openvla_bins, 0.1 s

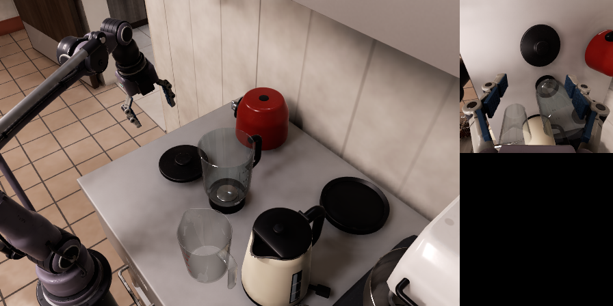R -188 -101 948, 15 58 80, 80 -55 24, 87. Camera 1752, -1 -70 -71

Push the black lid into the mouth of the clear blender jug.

132 135 140 135 144 147 209
